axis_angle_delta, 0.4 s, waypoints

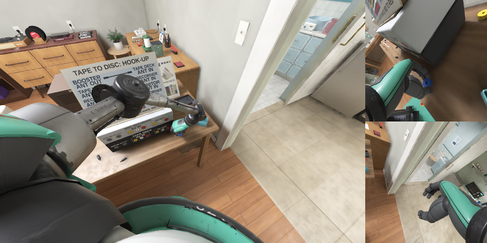R 314 -398 544, 14 0 -99, 99 0 14, 44, tips 16 17 125, 24 76 125, 6 76 125, -10 40 66, -21 39 59. L 480 198 28, 0 0 -100, 28 -96 0, 20, tips 15 -27 124, 23 -59 125, 6 -65 125, -10 -41 57, -21 -41 52. Base. Head 20 48. Camera 94 27 643, 59 23 -77, 34 -94 -2

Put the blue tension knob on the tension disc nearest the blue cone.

right position: 0.0 0.0 0.0; gripper: 4.4; thumb: 0.0 0.0 0.0; index: 0.0 0.0 0.0; middle: 0.0 0.0 0.0; ring: 0.0 0.0 -0.1; little: 0.0 0.0 0.0
left position: -1.0 -1.1 7.4; rotation: -0.39 -0.37 0.84 0.1; gripper: 0.5; thumb: 0.1 -1.4 -0.4; index: -0.1 0.6 -0.2; middle: 0.0 0.8 -0.3; ring: -0.1 -0.1 -0.1; little: 0.0 -0.1 -0.1
base: 0.0 0.0 0.0
